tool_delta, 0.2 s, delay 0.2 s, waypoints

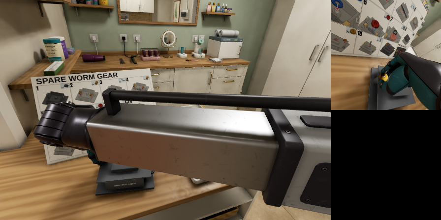R -177 388 368, -1 100 0, 30 1 95, 17, tips 15 30 122, 25 62 123, 6 62 122, -8 28 65, -16 31 56. Base. Camera 1297, 2 50 87, 100 -4 0

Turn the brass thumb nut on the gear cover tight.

R500500500499499552485t502511497i498491498m500495498r500500499l501500502 B500500500
